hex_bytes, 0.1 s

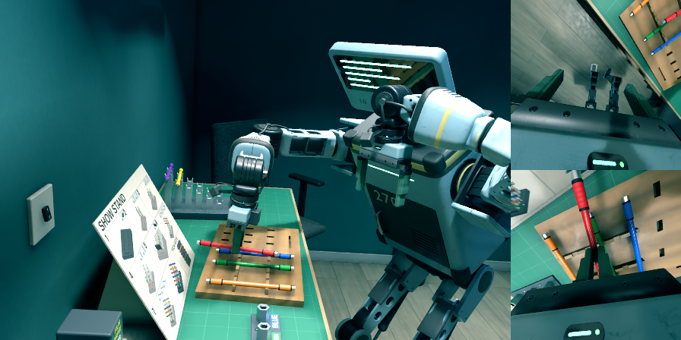R -14 513 1090, -8 100 1, 22 0 98, 9. L 302 311 992, 0 100 0, -53 0 85, 110. Base. Camera 601, 2 27 96, 100 -6 0

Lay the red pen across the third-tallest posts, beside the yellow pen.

8EE8BA7A47E77F38CCFED800800800800800800000800800800
